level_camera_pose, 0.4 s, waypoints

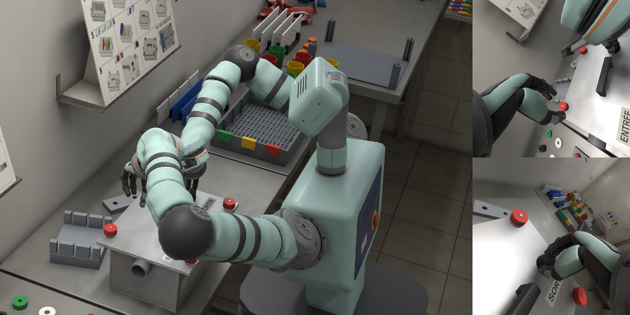R 2 1099 1589, 1 100 2, 20 -2 98, 22, tips 14 23 104, 20 56 105, 5 58 104. L -110 988 1398, 0 100 0, 60 0 -80, 34, tips 13 -16 104, 20 -63 105, 5 -63 105. Base. Camera 1256, 6 53 85, 99 -11 0
R500775647501600502520498598022t500500500i500500500m500500500 L472747599500600500560500420034t500500500i500500500m500500500 B500500500

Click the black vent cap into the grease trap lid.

R500774647501600502520498598007t501523492i498489497m499489497 L472747599500600501560501420035i501500500m500499500 B500499500
